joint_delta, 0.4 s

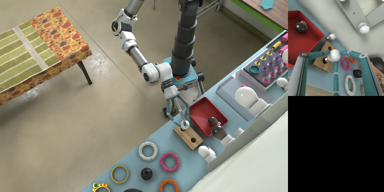R joints -4 38 -6 102 -156 30 -98, 627 -299 97, 89 8 -46, 25 -91 33, 37, tips 0 -29 199, 19 11 199, -20 11 199. Torso joints 479. Base. Camera 973 -588 1194, -46 12 -88, 32 95 -4

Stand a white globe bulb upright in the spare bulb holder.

R502510490479522475502485t500508498i489494497m512493496 B500500500
